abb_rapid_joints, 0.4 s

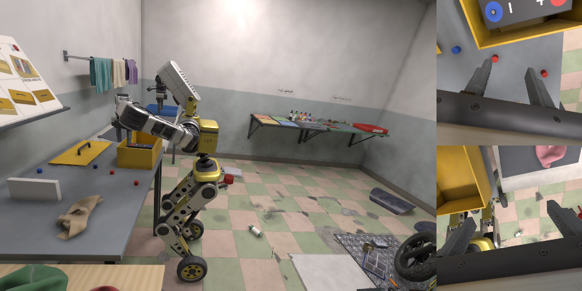R joints 169 76 -126 123 -51 115 -130, 253 -320 1081, 0 0 -100, 0 -100 0, 110. L joints 122 39 -101 112 -64 90 -48, 373 132 998, 0 0 -100, -89 46 0, 52. Torso joints 318. Base. Camera 70 1156 1400, -17 -92 -35, -98 13 13
T_ROB_R: MoveAbsJ [169.1,75.8,-125.6,123.0,-51.4,115.2,-129.8], vmax, fine, tool0;
T_ROB_R: g_MoveTo 110.0;
T_ROB_L: MoveAbsJ [122.1,39.4,-101.2,111.8,-63.8,90.1,-47.6], vmax, fine, tool0;
T_ROB_L: g_MoveTo 51.9;
Set_torso [317.5];
Set_base [0.0,0.0,0.0];

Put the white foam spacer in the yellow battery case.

T_ROB_L: MoveAbsJ [123.0,44.3,-103.7,110.2,-64.8,91.4,-39.0], vmax, fine, tool0;
Set_base [-0.1,0.0,0.0];
